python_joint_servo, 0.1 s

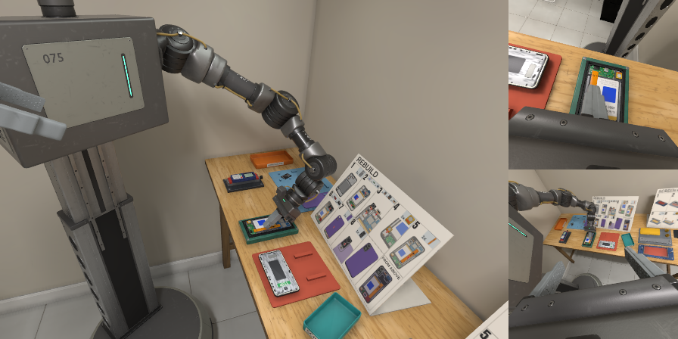R joints 81 60 -34 140 -65 30 -69, 369 -168 590, 10 81 -57, 99 -14 -3, 110. L joints 48 45 -86 56 -73 30 150, 360 363 44, -38 -59 -71, -84 54 0, 0. Torso joints 916. Base. Camera 805 -266 719, -54 67 -51, 77 64 2
right.servo_j([1.418, 1.041, -0.586, 2.439, -1.128, 0.525, -1.196])
right.gripper.move(0.110)
left.servo_j([0.838, 0.790, -1.496, 0.983, -1.274, 0.532, 2.611])
left.gripper.move(0.000)
torso.move(0.916)
base.move(0.000, 0.000, 0.000)

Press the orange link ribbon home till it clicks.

left.servo_j([0.843, 0.811, -1.478, 1.023, -1.284, 0.519, 2.631])
